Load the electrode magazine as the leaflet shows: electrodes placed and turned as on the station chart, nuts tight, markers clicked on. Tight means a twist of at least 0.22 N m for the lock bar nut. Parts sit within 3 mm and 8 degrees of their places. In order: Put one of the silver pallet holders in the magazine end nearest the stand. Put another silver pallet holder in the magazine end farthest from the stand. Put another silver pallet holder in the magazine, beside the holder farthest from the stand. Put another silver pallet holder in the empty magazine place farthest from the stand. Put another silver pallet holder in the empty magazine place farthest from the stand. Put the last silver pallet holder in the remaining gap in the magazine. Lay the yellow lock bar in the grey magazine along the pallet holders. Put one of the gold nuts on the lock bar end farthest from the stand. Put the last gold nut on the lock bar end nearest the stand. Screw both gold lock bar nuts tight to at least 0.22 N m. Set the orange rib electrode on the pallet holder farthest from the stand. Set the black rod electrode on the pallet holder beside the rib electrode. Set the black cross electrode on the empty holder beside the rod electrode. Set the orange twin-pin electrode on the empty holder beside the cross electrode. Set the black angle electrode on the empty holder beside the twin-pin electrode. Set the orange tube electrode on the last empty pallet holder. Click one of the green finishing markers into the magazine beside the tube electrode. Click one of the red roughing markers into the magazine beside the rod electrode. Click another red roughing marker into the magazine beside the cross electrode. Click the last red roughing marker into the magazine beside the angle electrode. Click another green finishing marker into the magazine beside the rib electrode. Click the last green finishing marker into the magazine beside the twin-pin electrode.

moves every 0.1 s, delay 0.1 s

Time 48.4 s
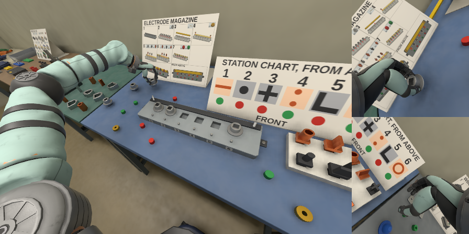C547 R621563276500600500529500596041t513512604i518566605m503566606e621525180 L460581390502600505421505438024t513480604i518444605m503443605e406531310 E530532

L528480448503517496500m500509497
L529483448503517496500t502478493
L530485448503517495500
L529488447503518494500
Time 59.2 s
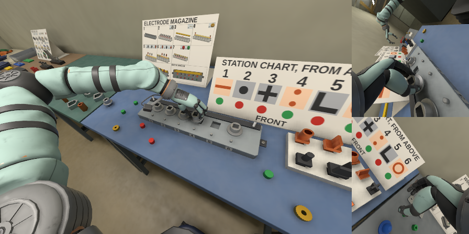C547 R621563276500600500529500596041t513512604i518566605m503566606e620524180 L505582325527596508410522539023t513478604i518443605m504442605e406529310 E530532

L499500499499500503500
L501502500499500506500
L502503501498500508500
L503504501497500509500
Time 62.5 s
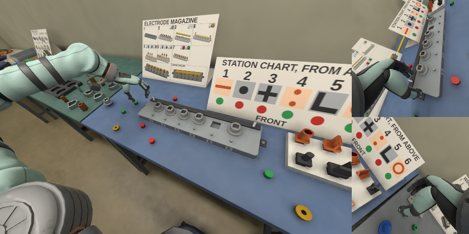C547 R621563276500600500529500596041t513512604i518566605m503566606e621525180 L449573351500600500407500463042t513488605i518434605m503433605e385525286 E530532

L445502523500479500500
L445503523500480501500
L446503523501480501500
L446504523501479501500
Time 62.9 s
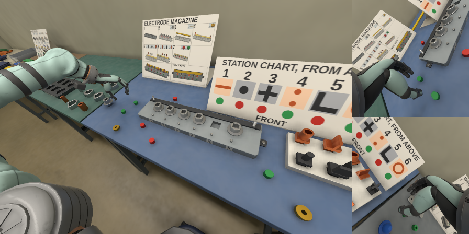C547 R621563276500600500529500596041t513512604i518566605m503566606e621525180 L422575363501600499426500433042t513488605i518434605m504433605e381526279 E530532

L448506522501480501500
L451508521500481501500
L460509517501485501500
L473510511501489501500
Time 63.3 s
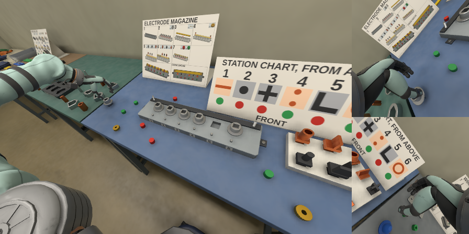C547 R621563276500600500529500596041t513512604i518566605m503566606e621525180 L401579372501600499447500415042t513488605i518434605m504433605e382526281 E530532

L485506506501494501500
L495502502
hold
L501498499
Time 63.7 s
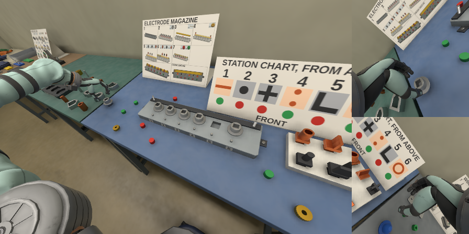C547 R621563276500600500529500596041t513512604i518566605m503566606e621525180 L397581373500600500451500413042t513488605i518434605m504433605e383526282 E530532

hold
hold
L501505499
L501511498t500496500i499503500m500503500
L501513498t500494500i499505500m500505500
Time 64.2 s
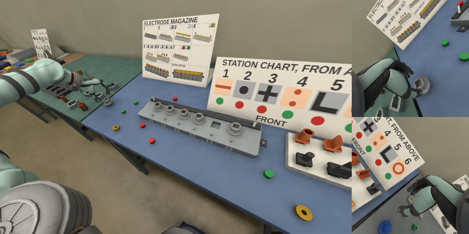C547 R621563276500600500529500596041t513512604i518566605m503566606e621525180 L397582374500600500451500413042t513488605i518434605m504433605e383526282 E530532

L500511498t500494500i500505500m500505500
L500508499t500495500i500505500m500505500
L500504499t500496500i500505500m500505500
Lt500496500i500505500m500505500
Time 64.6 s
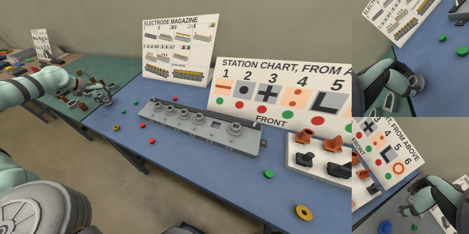C547 R621563276500600500529500596041t513512604i518566605m503566606e621525180 L397588373500600500451500413029t513481605i518440605m504439605e383526283 E530532

Lt500496500i500499500m500503500
Lt500492498i500505499m500502499
Lt501483495i500511497m500505498
Lt502476492i499516495m500508497
Lt502478492
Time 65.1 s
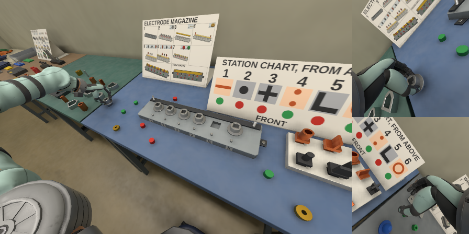C547 R621563276500600500529500596041t513512604i518566605m503566606e621525180 L397588373500600500451500413024t513478604i518442605m503441605e383526283 E530532

Lt502477492i499516495m500510497
hold
L502497498m501510497
L508491495500502500500
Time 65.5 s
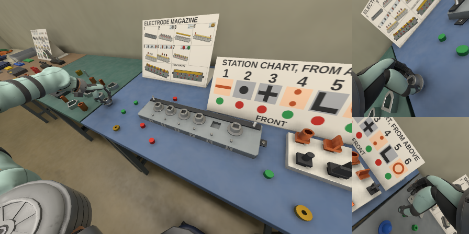C547 R621563276500600500529500596041t513512604i518566605m503566606e621525180 L398588373500600500451500413023t513478604i518443605m503442605e383526283 E530532

L518484491501506500500e496502494
L534481484502511500500
L547480477503515500500
L552481474504517500500
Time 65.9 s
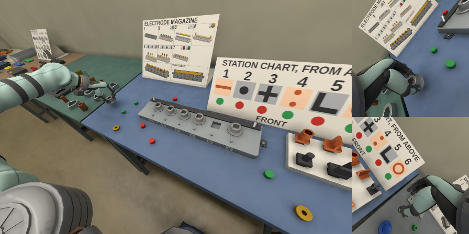C547 R621563277500600500529500596041t513512604i518566605m503566606e621525180 L411582367500600503439502421023t513478604i518443605m503442605e381527278 E530532

L554483473503518499500
L555485473503519498500
L556487474503519498500
L555487474503519498500
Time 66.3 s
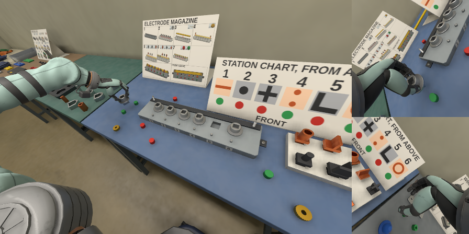C547 R621563277500600500529500596041t513512604i518566605m503566606e621525180 L435576356502600509419507441023t513478604i518443605m503442605e380526276 E530532

L555488473503519498500
L555489473503519498500
L555489473502519497500
L555490473502519497500
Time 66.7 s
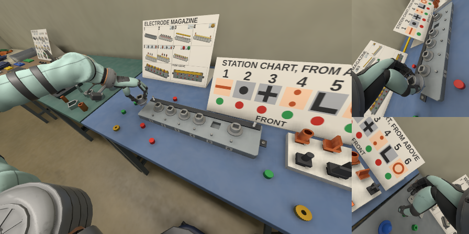C547 R621563277500600500529500596041t513512604i518566605m503566606e621525180 L456573347506599512408510463023t513478604i518443605m503442605e382525280 E530532

L555492473502519497500
L556493473502518497500
L556493473502518496500
L555495473502519496500
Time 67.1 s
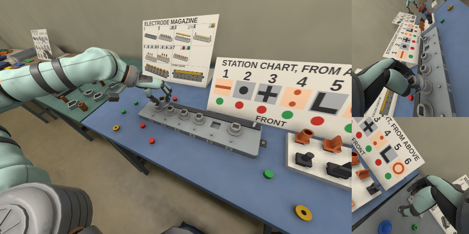C547 R621563277500600500529500596041t513512604i518566605m503566606e620525180 L480570336513598513402514490023t513478604i518443605m503442605e388525290 E530532

L555497473502519496500e534496534
L555500473502519496500
L554503474502519496500
L549511476501517496500
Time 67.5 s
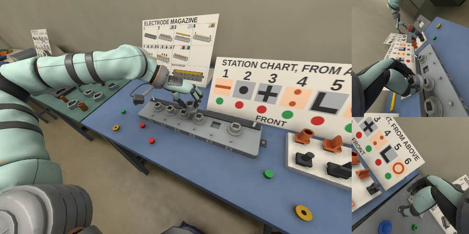C547 R621563276500600500529500596041t513512604i518566605m503566606e620524180 L507570323522597511405519523023t513478604i518443605m503442605e406523308 E530532

L541517480500514497500
L524521487500508498500
L509520494500503498500e513507508
L501512497e506505504
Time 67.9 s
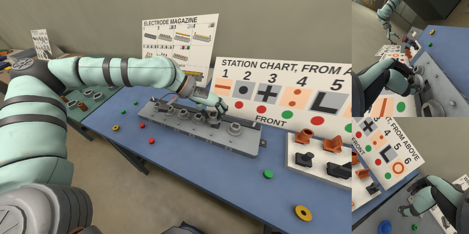C547 R621563276500600500529500596041t513512604i518566605m503566606e620524180 L519579317526596507409522535023t513478604i518443605m503442605e416526315 E530532

Le503503502
hold
hold
L500499499
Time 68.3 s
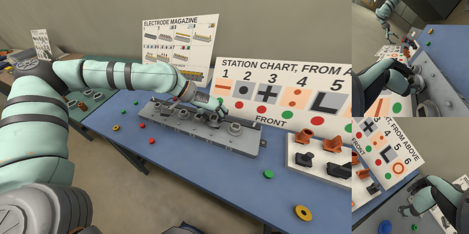C547 R621563276500600500529500596041t513512604i518566605m503566606e620524180 L519581317526596507409522535023t513478604i518443605m503442605e417527315 E530532

L500500500
L500502500501501500500
L499501499
L497499498
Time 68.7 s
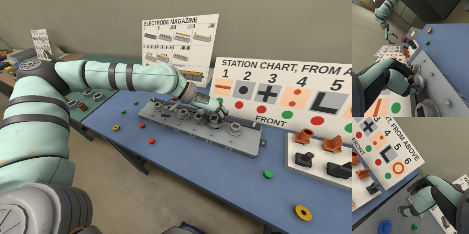C547 R621563276500600500529500596041t513512604i518566605m503566606e620524180 L519582317526596508409522536023t513478604i518443605m503442605e417528315 E530532

L496499498
L497499498499500501500
L499500499499500503500
L500502500499500505500
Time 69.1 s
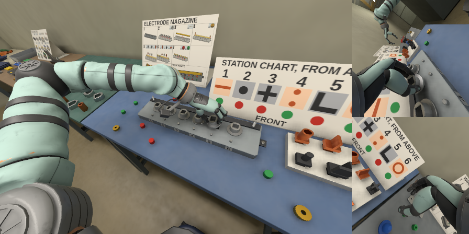C547 R621563276500600500529500596041t513512604i518566605m503566606e620525180 L519582317525597507409521536023t513478604i518443605m503442605e417528316 E530532

L502503500498500508500
L503503500497500510500
L503502501497500510500
L503501500497500510500
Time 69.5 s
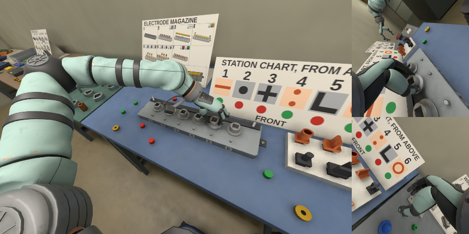C547 R621563276500600500529500596041t513512604i518566605m503566606e620524180 L520584318512599503407510536023t513478604i518443605m503442605e423526317 E530532

L503502500498500509500
L502503500498500508500
L501501499499500505500
L500499499
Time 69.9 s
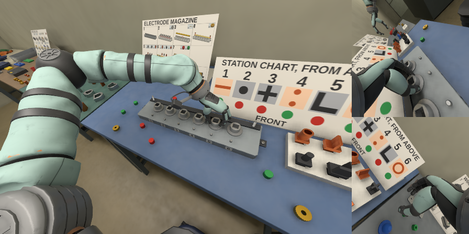C547 R621563276500600500529500596041t513512604i518566605m503566606e620524180 L521586318500600500406500535023t513478604i518443605m503442605e429525319 E530532

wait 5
L498499499
hold
hold
L499498499t501483495i499511497m501507497
L499497499t500495499i500503499m500502499
L499496499t500501500i500499500m500499500
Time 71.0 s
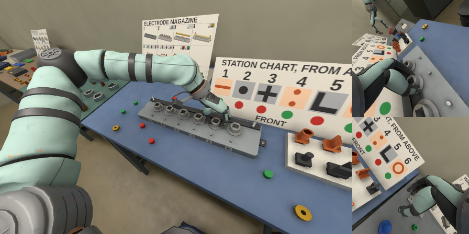C547 R621563276500600500529500596041t513512604i518566605m503566606e620524180 L521586318500600500406500535024t513478604i518443605m504442605e429525319 E530532

Lt500501500i500499500m500499500
Lt500501500i500498500m500498500
L499496500t500502500i500498500m500498500
L498486501500499500500t500507500i500494500m500494500
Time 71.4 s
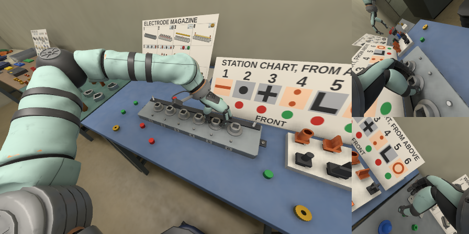C547 R621563276500600500529500596041t513512604i518566605m503566606e620524180 L521585318500600500406500535028t513481605i518440605m503439605e429524319 E530532

L494475503500497500500t500507500i500494500
L484467512500488500500
L472464522500480500500t500502500e472483484
L464467528500474500500e467486481
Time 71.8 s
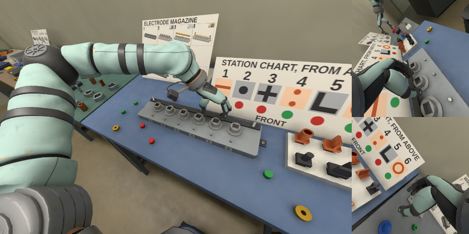C547 R621563276500600500529500596041t513512604i518566605m503566606e620525180 L516574322500600500403500523041t513487605i518434605m503434606e421519314 E530532

L461472531500471500500e467491480
L459475534500470501500
L458478535500469501500
L458480535500468501500
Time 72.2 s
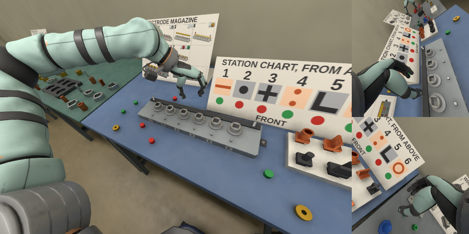C547 R621563276500600500529500596041t513512604i518566605m503566606e620524180 L499562336500600500402500480041t512488605i518434605m503434606e406516305 E530532

L458481534500469501500
L460483533501471501500
L463485530501473500500
L471489523500478500500
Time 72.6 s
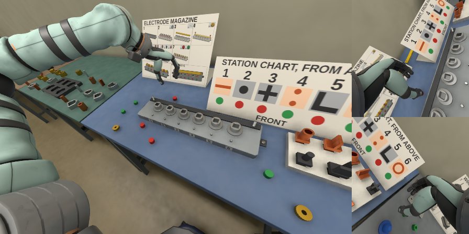C547 R621562276500600500529500596041t513512604i518566605m503566606e620524180 L482555351500600500421500439041t512488605i518434605m503434606e399518299 E530532

L480492516500485501500
L490495508501492501500
hold
hold
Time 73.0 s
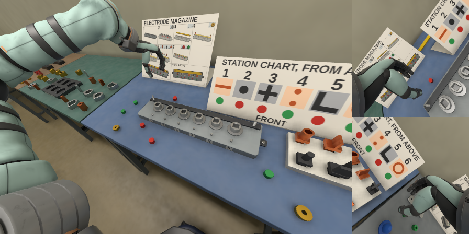C547 R621563276500600500529500596041t513512604i518566605m503566606e620524180 L474552357501600500434500425041t512488605i518434605m503434606e398518299 E530532

hold
hold
hold
R499494498501500500500e500497501 L499494498e502494501
R499486498e500492501 L499486498e502489500
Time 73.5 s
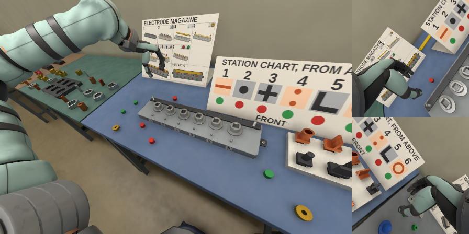C547 R621562276500600500529500596041t513512604i518566605m503566606e620524180 L475552357500600500434500425041t512488605i518434605m503434606e398518298 E530532

R499480497e499486502 L499480497501500500500e502483500
R499476497e499483502 L499477497e502480500
R499472498501500499500e499481503 L499472498e503477500
R499473499e498481503 L499473499e504477500
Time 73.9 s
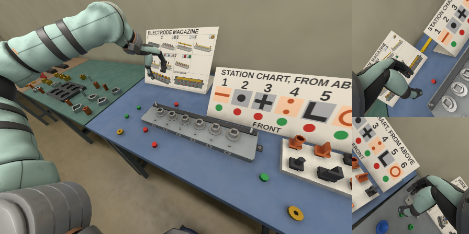C545 R624563280500600501530499595041t513512604i518566605m503566606e622527183 L478553362500600501434501425041t512488605i518434605m503434606e401519303 E530532

R500479500500500500500e498483504 L500478500e503480500
R500481500e499484504 L500481500e503482500
R500480500e498484503 L500480499e502481500
R499478499e498482502 L499479499e502480499
